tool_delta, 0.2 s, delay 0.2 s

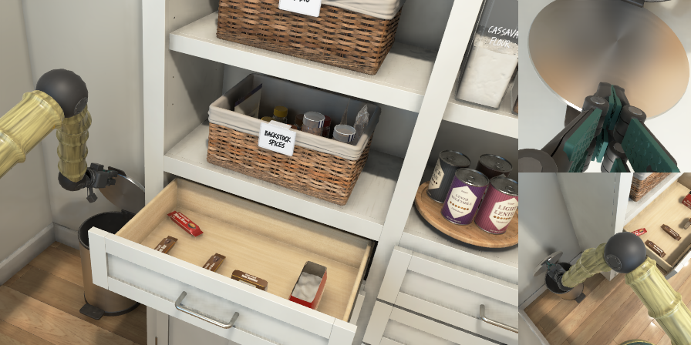R -424 1050 1521, 32 50 81, -93 0 36, 0. Camera 1633, 6 54 84, 99 -11 0

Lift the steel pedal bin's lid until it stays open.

R464501538500500500500
